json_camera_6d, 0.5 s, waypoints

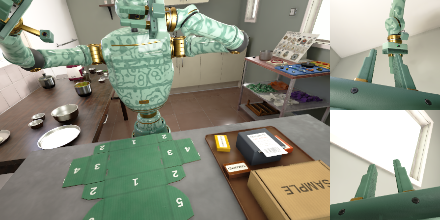R -258 -197 278, 75 7 -66, 32 -91 27, 30. L -120 -275 486, -96 7 -26, 10 99 -10, 30. Base. Camera 509, -7 -86 -50
{"right": {"position": [-0.258, -0.197, 0.278], "rotation": [0.582, 0.417, 0.698, 0.323, -0.906, 0.272], "gripper": 0.030}, "left": {"position": [-0.120, -0.275, 0.486], "rotation": [-0.251, 0.125, 0.960, 0.097, 0.990, -0.103], "gripper": 0.030}, "base": [0.000, 0.000, 0.000]}

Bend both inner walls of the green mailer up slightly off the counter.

{"right": {"position": [-0.358, -0.112, 0.250], "rotation": [0.910, -0.291, 0.296, -0.145, -0.891, -0.431], "gripper": 0.030}, "left": {"position": [-0.081, -0.208, 0.427], "rotation": [-0.618, -0.582, 0.529, -0.167, 0.755, 0.635], "gripper": 0.030}, "base": [0.000, 0.000, 0.000]}
